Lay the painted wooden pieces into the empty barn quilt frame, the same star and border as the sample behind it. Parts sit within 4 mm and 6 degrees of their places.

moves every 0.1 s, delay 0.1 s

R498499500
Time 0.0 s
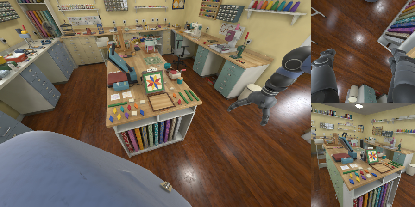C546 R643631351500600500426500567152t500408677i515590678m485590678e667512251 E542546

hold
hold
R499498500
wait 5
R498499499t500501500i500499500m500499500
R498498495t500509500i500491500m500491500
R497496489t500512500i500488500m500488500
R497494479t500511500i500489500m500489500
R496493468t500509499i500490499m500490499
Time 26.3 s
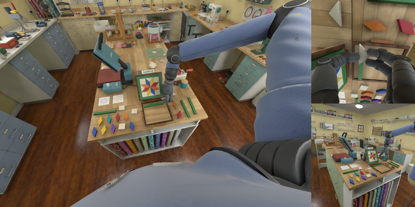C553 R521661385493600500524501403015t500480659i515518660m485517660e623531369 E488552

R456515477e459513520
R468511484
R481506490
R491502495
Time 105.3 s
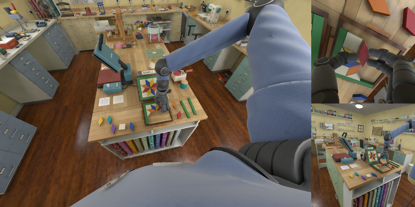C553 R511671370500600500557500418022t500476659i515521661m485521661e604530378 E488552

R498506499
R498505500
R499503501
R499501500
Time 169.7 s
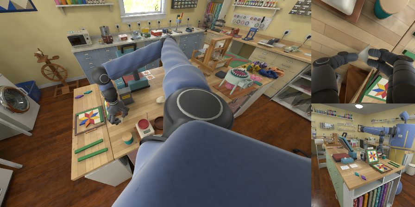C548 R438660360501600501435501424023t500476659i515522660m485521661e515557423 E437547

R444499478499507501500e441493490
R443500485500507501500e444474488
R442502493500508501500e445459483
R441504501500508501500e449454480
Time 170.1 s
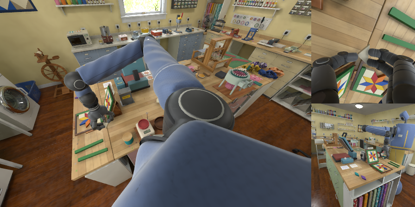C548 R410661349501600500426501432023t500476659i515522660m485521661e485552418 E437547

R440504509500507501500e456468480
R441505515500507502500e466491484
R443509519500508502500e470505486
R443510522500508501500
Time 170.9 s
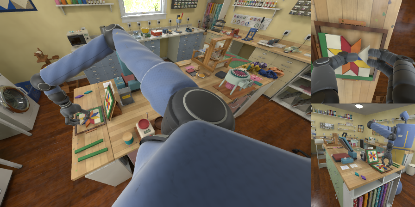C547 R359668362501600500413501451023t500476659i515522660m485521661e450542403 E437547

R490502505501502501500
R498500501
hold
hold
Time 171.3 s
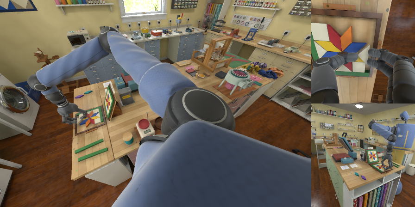C547 R353670365501600500411501454023t500476659i515522660m485521661e446543400 E437547

R501498499500500501500
hold
R501499500
R500501500
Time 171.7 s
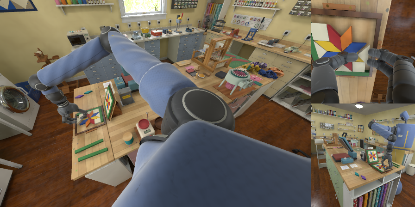C547 R353670365500600500411500454023t500476659i515522660m485521661e447543401 E437547

R499503501
R499505501
R500506501
R501506500
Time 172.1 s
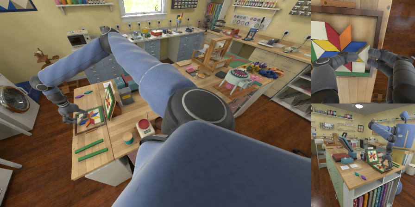C547 R352672366500600500411500454023t500476659i515522660m485521661e446545401 E437547

R502504499501499501500
R503502499
R503500499500500500500
R502500499
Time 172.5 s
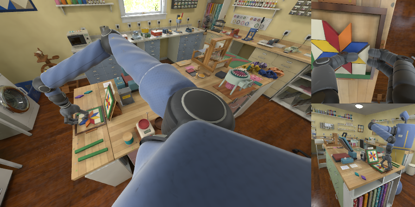C547 R353675366499600501412500453023t500476659i515522660m485521661e447546401 E437547

hold
hold
hold
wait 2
R502499498
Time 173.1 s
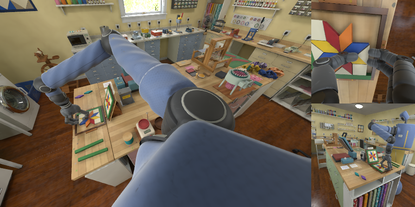C547 R353675367500600500411500454023t500476659i515522660m485521661e447546401 E437547

R503498497
hold
hold
Ri500498499
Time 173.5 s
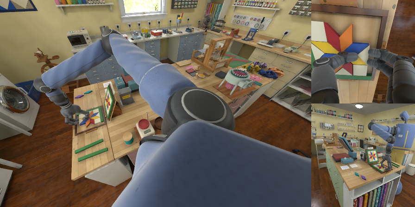C547 R354675366500600500411500454023t500476659i515522660m485521661e447546401 E437547

R500498499t500501499i500499499m500499499
Rt500499500i500501500m500501500
Rt500498500i500502500m500502500
R501496499t500496500i500504500m500504500
R501494499t500497500m500504500
R501490498t500499500
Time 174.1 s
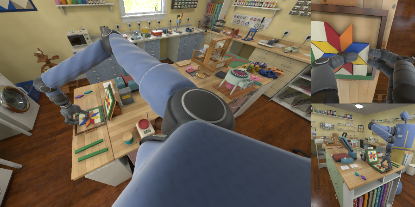C547 R354675366500600500411500454026t500474659i515523660m485523661e447546401 E437547

R503486497
R513484494
R525485489e516491509
R539486485m500500499e522491512
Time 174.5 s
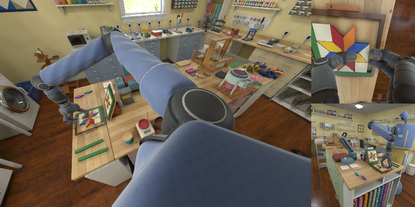C547 R355670366499600500411500454030t500473659i515525660m485526661e450543403 E437547

R550487480e531495517
R557488479e534496517
R560490481e535499516
R561491484e539499517
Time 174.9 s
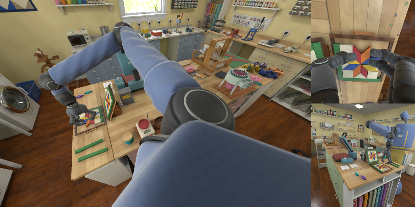C547 R377664357499600501411499454030t500473659i515526660m485525660e463539409 E437547

R561492488e541500516
R562493494e544501515
R562494500e551502516
R561496507e558504516
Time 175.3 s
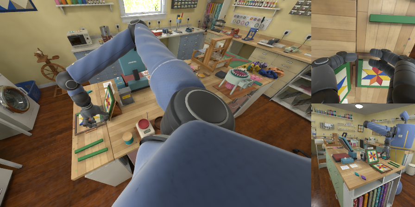C547 R400661353498600501411499454030t500473659i515526660m485526660e481538417 E437547

R561498514e564507514
R559498520e569508511
R558499524e574511507
R555499526500503499500e576511503
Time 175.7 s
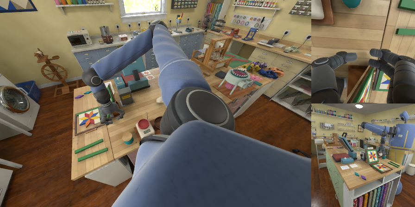C547 R430660358499600500411499454030t500473659i515526660m485526660e509541423 E437547

R554500527500505499500
R551499528501508499500
R550499528501512499500
R549499528501514499500
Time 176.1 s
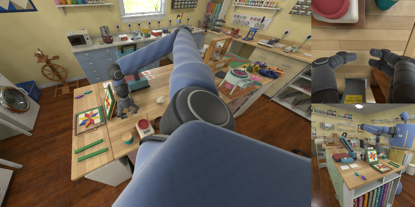C548 R453661371499600500408499460030t500473659i515526660m485526660e543546422 E437547

R549499529500514499500
R542499525500512499500
R533499518501509499500
R525499514501508499500
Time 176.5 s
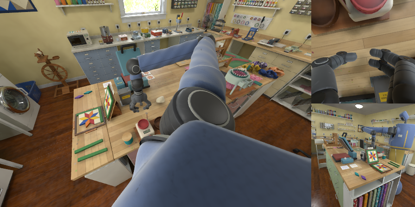C548 R474661383499600499402499480030t500473659i515526660m485526660e574554413 E437547

R523499512501507499500
R525499512501507500500
R531498515501509500500e541505478
R538498518500510499500e542501475
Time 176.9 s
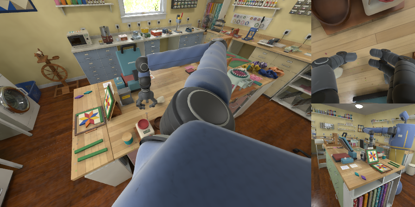C548 R485661390499600500400499491030t500473659i515526660m485526660e589558406 E437547

R543499519500511499500e546501470
R549499521501514500500e551499463
R555500522501516500500e553501457
R558501519500515500500
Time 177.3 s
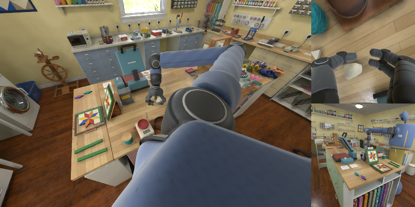C548 R504661399500600500400500509030t500473659i515526660m485526660e609558393 E437547

R559503516500515500500
R560506510501516499500e542504453
R556509504501515499500e537501455
R547512498501513499500e528492463
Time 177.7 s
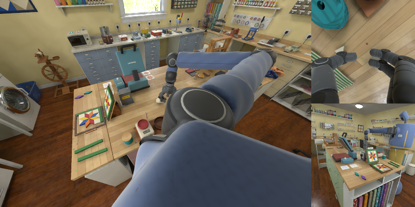C547 R530663406499600500406500533030t500473659i515526660m485526660e630560372 E437547

R540514494501511499500e523492468
R530512493500509500500e516491476
R520508493500506500500e511485485
R510504496500503500500e504484494
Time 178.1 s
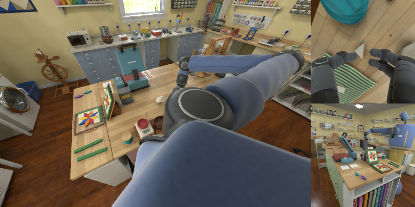C547 R548668405500600500413500549030t500473659i515526660m485526660e641555357 E437547

Re500493500
hold
hold
hold
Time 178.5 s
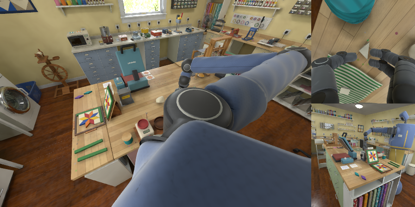C547 R551671404500600500414500551030t500473659i515526660m485526660e642552356 E437547

hold
hold
R498499500
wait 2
R499498499
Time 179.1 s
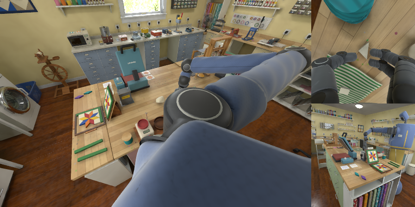C547 R551671404500600500414500551030t500473659i515526660m485526660e641552356 E437547

hold
R499500499
R499504499e497497504
R499509499e494490508
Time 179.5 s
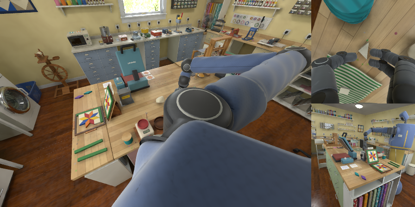C547 R551671404500600500414500551030t500473659i515526660m485526660e641552356 E437547

R499512499e494487509
R499513498501500500500
R499510499
R500505499
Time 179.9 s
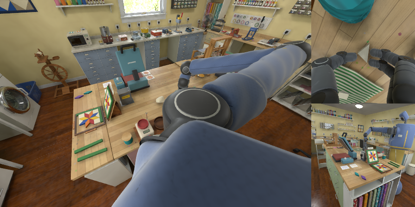C547 R551676404500600500414500551030t500473659i515526660m485526660e639547359 E437547

hold
R499499499
hold
hold
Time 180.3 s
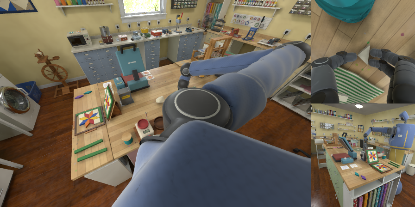C547 R551678404500600500414500551030t500473659i515526660m485526660e639548360 E437547

Rt500505500i500495500m500495500
hold
Ri500495500
Rt500503500i500495500m500495500
Rt500500498i500499499m500499499
Rt500502498i500498499m500498499
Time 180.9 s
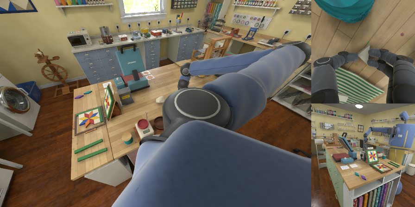C547 R551678404500600501414500551023t500476660i515522661m485522660e639548360 E437547

hold
R499495499t500504498i500497499m500497499
R499491499
R499485499
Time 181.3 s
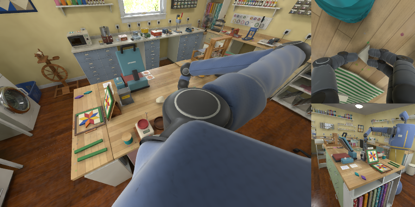C547 R551677404500600500414500551023t500476659i515521660m485522660e639547359 E437547

R496481499500499500500e495485504
R485479500500495499500e490481514
R472480499500490499500e485490522
R457483499500484500500e475501533
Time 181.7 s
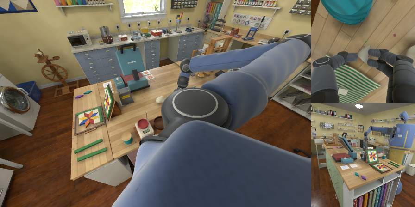C547 R548669404500600501412500548023t500476659i515522660m485522660e637542361 E437547

R446487497499480500500e468507542
R441489493499478500500e463510545
R440490489500477500500e458510545
R439491485500477500500e454513545
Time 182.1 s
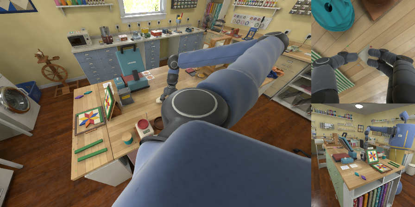C547 R530664403500600500403500526023t500476659i515522660m485522660e625544378 E437547

R440493482500477500500e453512543
R441495480500477500500e450514541
R442496478500477500500e445514539
R443497476500477500500
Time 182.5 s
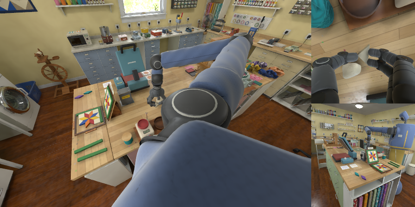C547 R503661397500600500400500490023t500476659i515522660m485522660e603549397 E437547

R444498473500477500500
R446499470499477500500
R448499469499477500500
R450499467500478501500e436510521
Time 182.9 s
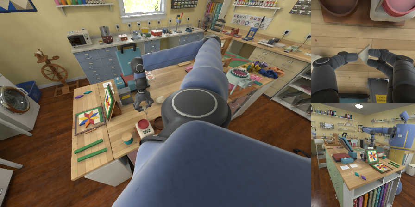C548 R478661386500600500410500456023t500476659i515522660m485522660e575555413 E437547

R452499466500478501500e434506517
R451497464500478501500e431500514
R452497463500478500500e431498511
R456496465500480500500e434496506
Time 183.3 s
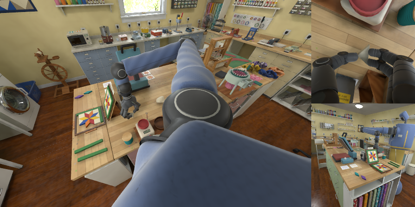C548 R456661372500600500431500428023t500476659i515522660m485522660e543558422 E437547

R460495468499481500500e441493502
R459494468499480501500e441493499
R455494467500479501500
R450496471500478501500
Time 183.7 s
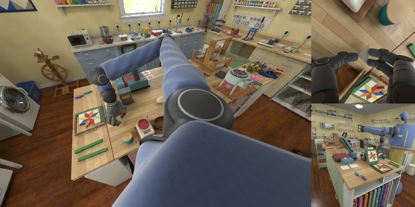C547 R434659356500600500460500408023t500476659i515522660m485522660e513555423 E437547

R449500477500479500500e442495490
R448504486500479500500e447477488
R445506497499478501500e452460484
R444509507499477501500e457463483
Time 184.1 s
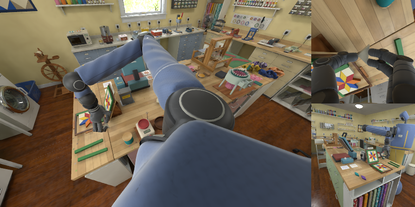C548 R411660346501600500493500400023t500476659i515522660m485522660e484551418 E437547

R445511516500477501500e466484486
R448513521500478502500e474500489
R453516522500480502500e477507490
R462513519500483502500
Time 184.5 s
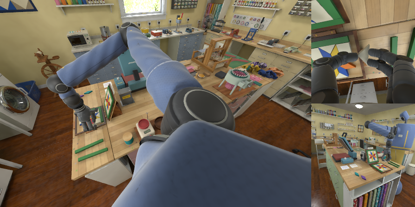C547 R387665353501600500528499404023t500476659i515522660m485522660e467541412 E437547

R475508513500489502500t500503499i500496498
R487504507501494502500
hold
hold
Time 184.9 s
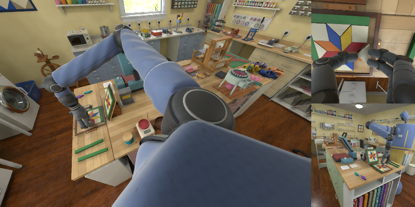C547 R375670358501600499545499410023t500476659i515521660m485521660e461543408 E437547

R501499499
hold
hold
hold
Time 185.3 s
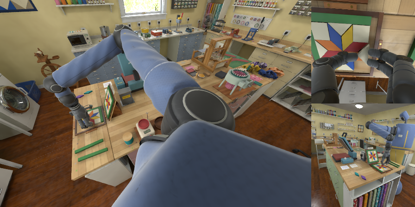C547 R374670359500600500546500411023t500475659i515521660m485521660e460543409 E437547

R502499498
R503499498
R502498499
hold
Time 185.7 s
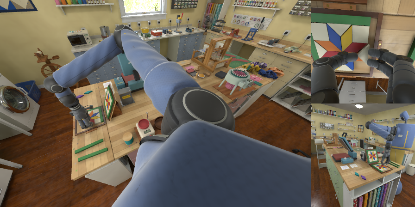C547 R375671359500600500546500411023t500475659i515521660m485521660e461543409 E437547

R500498499500500499500
hold
R500501498
R500503498500499500500
